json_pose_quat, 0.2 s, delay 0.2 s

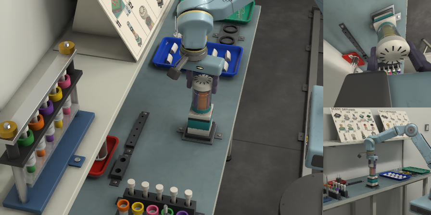R 515 292 167, 0 1 -100, -99 11 0, 56. Camera 310 1399 1001, 19 -75 -63, -97 -25 0
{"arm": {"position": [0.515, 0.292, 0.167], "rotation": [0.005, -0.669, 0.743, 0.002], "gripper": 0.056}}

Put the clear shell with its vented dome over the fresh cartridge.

{"arm": {"position": [0.512, 0.279, 0.161], "rotation": [0.004, -0.494, 0.869, 0.002], "gripper": 0.046}}
